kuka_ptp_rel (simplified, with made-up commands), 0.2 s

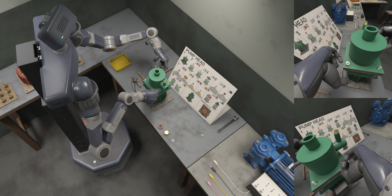R joints 92 34 -121 126 -2 -54 99, 448 -112 177, 41 63 -66, 84 -54 0, 0, tips 13 44 108, 21 37 96, 6 46 60, -10 44 54, -22 43 49. L joints 19 48 -39 67 73 -83 -13, 527 21 177, -42 -39 -82, -69 73 0, 14, tips 17 -27 107, 18 -67 108, 6 -44 74, -10 -40 65, -21 -39 59. Torso joints 574. Base. Camera 186 -902 1466, 14 50 -86, 95 -31 -3

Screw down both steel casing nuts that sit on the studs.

R: PTP_REL {A1 -0.04, A2 -0.97, A3 0.69, A4 -1.01, A5 -0.48, A6 -0.50, A7 0.32}
R: SET_middle({middle_x 0.0, middle_y -1.2, middle_z 2.6})
R: SET_ring({ring_x 0.4, ring_y -1.3, ring_z 3.4})
R: SET_little({little_x 0.1, little_y -1.3, little_z 2.5})
L: PTP_REL {A1 0.05, A2 0.38, A3 0.20, A4 -0.92, A5 0.23, A6 -0.16, A7 -0.67}
L: GRIP(13.8)
